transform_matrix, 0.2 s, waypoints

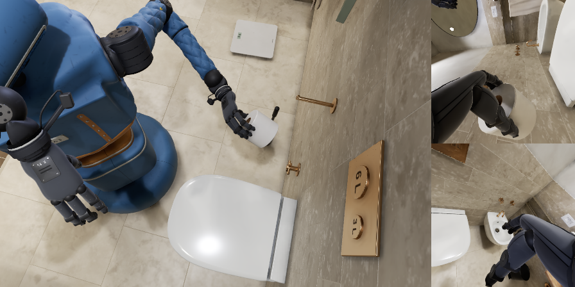R 431 28 590, 0 0 -100, 100 0 0, 96, tips 17 -13 122, 29 106 123, 6 107 125, -18 107 121. L 372 512 261, 79 49 -37, -61 63 -47, 83, tips 16 5 124, 28 -92 125, 6 -98 125, -17 -92 121. Camera 681 200 1168, -32 18 -93, 50 86 -1
right matrix: -0.001 1.000 -0.003 0.431 1.000 0.001 -0.002 0.028 -0.002 -0.003 -1.000 0.590; gripper: 0.096; thumb: 0.017 -0.013 0.122; index: 0.029 0.106 0.123; middle: 0.006 0.107 0.125; ring: -0.018 0.107 0.121
left matrix: -0.003 -0.613 0.790 0.372 -0.602 0.632 0.488 0.512 -0.799 -0.474 -0.371 0.261; gripper: 0.083; thumb: 0.016 0.005 0.124; index: 0.028 -0.092 0.125; middle: 0.006 -0.098 0.125; ring: -0.017 -0.092 0.121

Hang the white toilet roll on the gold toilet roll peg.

right matrix: 0.000 1.000 -0.003 0.431 1.000 0.000 -0.002 0.028 -0.002 -0.004 -1.000 0.590
left matrix: 0.131 -0.575 0.808 0.344 -0.540 0.642 0.544 0.542 -0.831 -0.507 -0.226 0.277; gripper: 0.068; thumb: 0.017 -0.018 0.127; index: 0.027 -0.076 0.125; middle: 0.005 -0.084 0.124; ring: -0.018 -0.089 0.121
